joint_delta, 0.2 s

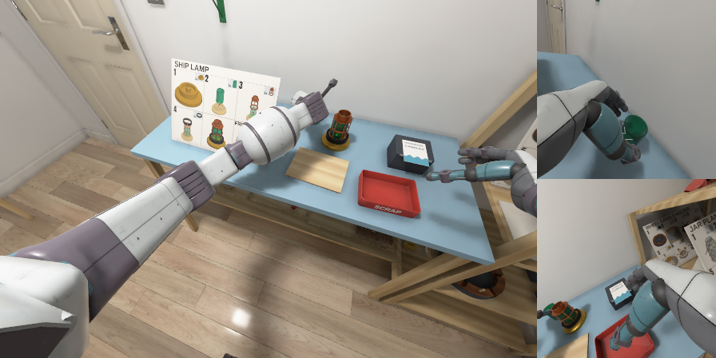R joints 40 77 -21 135 27 -56 124, 659 -314 202, 52 56 -65, 73 -69 -1, 111, tips 21 -8 153, 33 124 155, 9 124 155. L joints 79 15 -49 75 -4 -68 124, 1017 58 79, 66 -38 -65, -49 -87 1, 81, tips 22 -7 154, 29 -109 155, 6 -108 155. Torso joints 423. Base. Camera 214 21 569, 60 18 -78, 28 -96 0

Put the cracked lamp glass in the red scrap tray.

R499501501501500501501501t500500500i500499500m500500500 L511479491445492533512482t500490500i500509500m500511500 B500500500
